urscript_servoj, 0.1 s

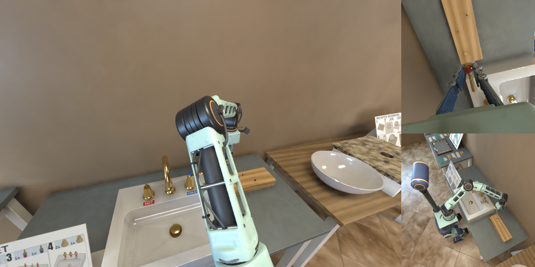R joints -10 45 -50 81 34 68 47, 563 -208 243, 1 -5 -100, -100 0 -1, 25. Torso joints 321. Base. Camera 7 110 762, 83 -24 -51, -28 -96 0
servoj([-0.1825, 0.7867, -0.8759, 1.4152, 0.5851, 1.1886, 0.8284])
rq_move(208)
set_torso([0.321])
set_base([0.000, 0.000, 0.0000])

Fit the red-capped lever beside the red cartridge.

servoj([-0.2882, 0.7402, -0.8988, 1.4028, 0.5548, 1.2529, 0.9314])
rq_move(255)
set_base([0.000, 0.000, 0.0001])
